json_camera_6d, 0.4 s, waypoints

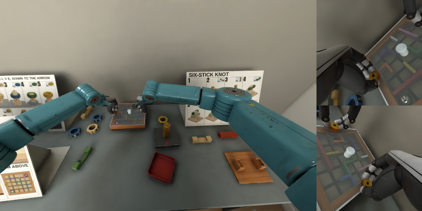R -89 31 637, 0 75 66, -48 -58 66, 16, tips 13 31 124, 24 61 124, 7 65 125. L -262 36 630, 0 75 66, 1 66 -75, 16, tips 17 -32 123, 23 -65 126, 6 -61 123. Base. Head -14 41. Camera 501, 0 -75 -66
{"right": {"position": [-0.089, 0.031, 0.637], "rotation": [-0.880, 0.311, -0.359, -0.475, -0.578, 0.663], "gripper": 0.016, "thumb": [0.013, 0.031, 0.124], "index": [0.024, 0.061, 0.124], "middle": [0.007, 0.065, 0.125]}, "left": {"position": [-0.262, 0.036, 0.630], "rotation": [1.000, -0.003, 0.007, 0.007, 0.657, -0.753], "gripper": 0.016, "thumb": [0.017, -0.032, 0.123], "index": [0.023, -0.065, 0.126], "middle": [0.006, -0.061, 0.123]}, "base": [0.000, 0.000, 0.000], "head": [-0.246, 0.717]}

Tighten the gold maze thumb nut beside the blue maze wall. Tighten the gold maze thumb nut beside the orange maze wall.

{"right": {"position": [-0.089, 0.030, 0.637], "rotation": [-0.955, 0.195, -0.222, -0.296, -0.626, 0.722], "gripper": 0.001, "thumb": [0.019, 0.055, 0.114], "index": [0.022, 0.053, 0.122], "middle": [0.006, 0.050, 0.119]}, "left": {"position": [-0.261, 0.036, 0.630], "rotation": [0.988, 0.097, -0.120, -0.154, 0.650, -0.744], "gripper": 0.001, "thumb": [0.016, -0.053, 0.116], "index": [0.022, -0.050, 0.120], "middle": [0.005, -0.055, 0.121]}, "base": [0.000, 0.000, 0.000], "head": [-0.246, 0.717]}
